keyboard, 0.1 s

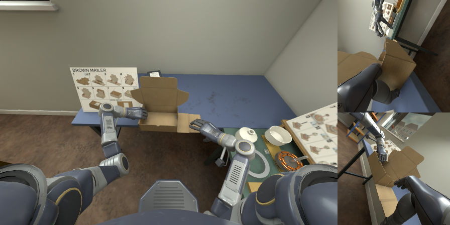R 165 576 296, -24 87 44, -69 -47 56, 96, tips 15 -12 123, 21 104 125, 4 107 126, -12 106 121, -28 105 102. L -174 632 443, 27 84 47, -96 22 16, 10, tips 15 -33 124, 20 -59 124, 4 -58 126, -13 -59 122, -28 -61 110. Base. Head 0 53. Camera 1433, 0 79 61, 100 0 0

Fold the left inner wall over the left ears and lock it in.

R> d11 f6 s12 k1 e3 j2 x1 L> middle 0 -1 0 little 0 -2 0
